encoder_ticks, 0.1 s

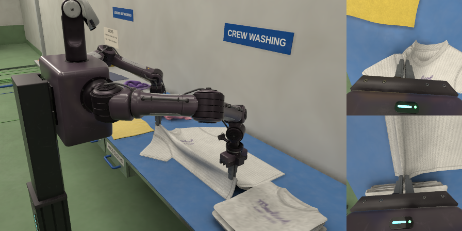R joints 95 44 -119 77 -63 8 35, 558 -319 919, 4 0 -100, 100 -1 4, 5. L joints 94 40 -118 75 -63 8 36, 570 292 919, 5 0 -100, 100 -1 5, 4. Torso joints 807. Base. Camera -240 -1032 1629, 52 76 -39, 83 -56 2
3131,2553,689,2925,1331,2136,2441,5,3120,2505,701,2901,1326,2135,2456,4,807,0,0,2048

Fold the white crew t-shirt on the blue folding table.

3185,2578,673,2974,1323,2135,2459,7,3158,2534,712,2949,1305,2122,2467,5,805,0,0,2048
